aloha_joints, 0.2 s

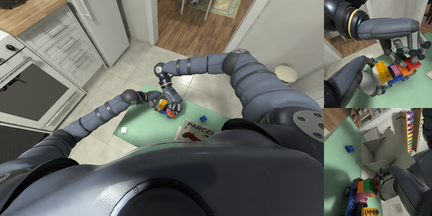R joints 67 26 -100 88 120 -107 -151, 301 -119 99, -50 19 -85, -78 -52 34, 16, tips 10 32 123, 27 69 127, 6 57 120, -10 43 56, -22 42 51. L joints 31 27 -67 110 41 -54 31, 372 -59 57, -26 -27 -93, -72 70 0, 58, tips 15 -11 124, 24 -84 125, 6 -84 125, -10 -43 56, -22 -42 51. Torso joints 708. Base. Head -13 67. Camera 105 -12 654, 38 -8 -92, -22 -98 0
[0.545, 0.474, -1.171, 1.914, 0.715, -0.945, 0.547, 0.61, 0.015, -0.011, 0.124, 0.024, -0.084, 0.125, 0.006, -0.084, 0.125, -0.010, -0.043, 0.056, -0.022, -0.042, 0.051, 1.169, 0.453, -1.744, 1.544, 2.092, -1.861, -2.641, 0.17, 0.010, 0.032, 0.123, 0.027, 0.069, 0.127, 0.006, 0.057, 0.120, -0.010, 0.043, 0.056, -0.022, 0.042, 0.051, 0.708, 0.000, 0.000, 0.000, -0.218, 1.175]

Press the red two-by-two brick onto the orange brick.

[0.546, 0.473, -1.171, 1.911, 0.718, -0.943, 0.545, 0.46, 0.016, -0.032, 0.122, 0.023, -0.073, 0.125, 0.006, -0.074, 0.123, -0.010, -0.044, 0.056, -0.022, -0.042, 0.050, 1.168, 0.464, -1.744, 1.556, 2.075, -1.846, -2.638, 0.01, 0.017, 0.054, 0.116, 0.022, 0.049, 0.121, 0.006, 0.054, 0.121, -0.010, 0.043, 0.056, -0.021, 0.041, 0.051, 0.707, 0.000, 0.000, 0.000, -0.218, 1.175]
